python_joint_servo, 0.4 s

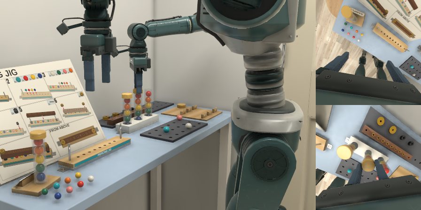R joints 46 66 -59 104 71 -84 12, 414 -350 142, 0 0 -100, 39 -92 0, 37. L joints 107 35 -115 114 -83 71 -105, 399 122 250, 0 0 -100, 0 -100 0, 110. Torso joints 507. Base. Camera 48 1101 431, 19 -95 -23, -98 -20 0
right.servo_j([0.797, 1.145, -1.035, 1.818, 1.239, -1.468, 0.206])
right.gripper.move(0.037)
left.servo_j([1.873, 0.610, -2.003, 1.992, -1.442, 1.242, -1.833])
left.gripper.move(0.110)
torso.move(0.507)
base.move(0.000, 0.000, 0.000)

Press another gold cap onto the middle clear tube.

right.servo_j([0.789, 1.139, -1.039, 1.810, 1.231, -1.458, 0.203])
right.gripper.move(0.052)
